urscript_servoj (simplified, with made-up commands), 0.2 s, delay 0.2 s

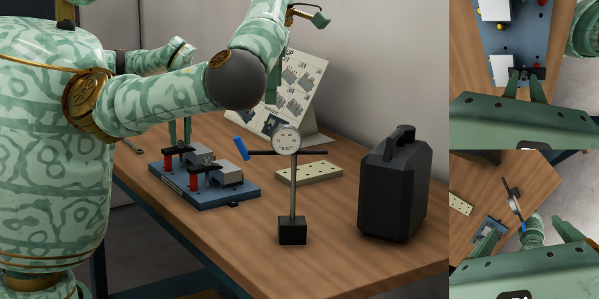R joints 148 67 -100 112 -120 147 -152, 397 -333 333, -1 0 -100, -61 -79 0, 110. L joints 82 29 -69 123 131 -138 -142, 408 96 95, 0 0 -100, -98 22 0, 23. Torso joints 224. Base. Camera -329 -1454 716, 45 82 -35, 87 -49 -1
right: servoj([2.5907, 1.1698, -1.7369, 1.9627, -2.0879, 2.5741, -2.6576])
right: rq_move(0)
left: servoj([1.4234, 0.5105, -1.2105, 2.1446, 2.2913, -2.4110, -2.4740])
left: rq_move(202)
set_torso([0.224])
set_base([0.000, 0.000, 0.0000])

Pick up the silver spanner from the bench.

right: servoj([2.5913, 1.1710, -1.7374, 1.9631, -2.0884, 2.5744, -2.6586])
left: servoj([1.4601, 0.5122, -1.2126, 2.1475, 2.3270, -2.4052, -2.4660])
set_base([0.000, 0.000, -0.0004])
